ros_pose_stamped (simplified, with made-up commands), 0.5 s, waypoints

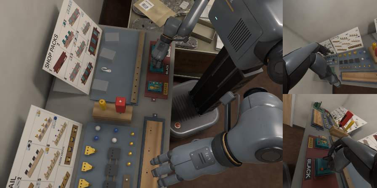R 289 -137 59, 6 15 -99, 82 56 14, 0, tips 17 38 107, 24 52 109, 6 44 68, -13 41 61. L 500 348 557, 0 0 -100, -100 0 0, 96, tips 17 13 122, 29 -106 123, 6 -107 125, -18 -107 121. Base. Camera 628 347 1097, -17 -32 -93, -94 34 6
right_pose: {position: {x: 0.2886, y: -0.1369, z: 0.0585}, orientation: {x: -0.463, y: -0.883, z: -0.081, w: 0.006}}
right_gripper: {position: 0.0000}
right_thumb: {thumb_x: 0.0172, thumb_y: 0.0384, thumb_z: 0.1072}
right_index: {index_x: 0.0244, index_y: 0.0522, index_z: 0.1086}
right_middle: {middle_x: 0.0056, middle_y: 0.0442, middle_z: 0.0678}
right_ring: {ring_x: -0.0133, ring_y: 0.0412, ring_z: 0.0606}
left_pose: {position: {x: 0.5004, y: 0.3476, z: 0.5575}, orientation: {x: 0.707, y: -0.707, z: 0.000, w: 0.000}}
left_gripper: {position: 0.0960}
left_thumb: {thumb_x: 0.0169, thumb_y: 0.0126, thumb_z: 0.1220}
left_index: {index_x: 0.0291, index_y: -0.1060, index_z: 0.1235}
left_middle: {middle_x: 0.0056, middle_y: -0.1069, middle_z: 0.1246}
left_ring: {ring_x: -0.0180, ring_y: -0.1070, ring_z: 0.1210}
base: {forward: 0.0000, left: 0.0000, turn_left: 0.000}

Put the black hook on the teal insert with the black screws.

right_pose: {position: {x: 0.2885, y: -0.1374, z: 0.0570}, orientation: {x: -0.462, y: -0.883, z: -0.082, w: 0.007}}
right_thumb: {thumb_x: 0.0173, thumb_y: 0.0394, thumb_z: 0.1072}
right_index: {index_x: 0.0244, index_y: 0.0498, index_z: 0.1067}
right_middle: {middle_x: 0.0056, middle_y: 0.0441, middle_z: 0.0671}
right_ring: {ring_x: -0.0132, ring_y: 0.0412, ring_z: 0.0595}
left_pose: {position: {x: 0.5008, y: 0.3474, z: 0.5579}, orientation: {x: 0.707, y: -0.707, z: 0.000, w: 0.000}}
base: {forward: 0.0000, left: -0.0001, turn_left: 0.000}
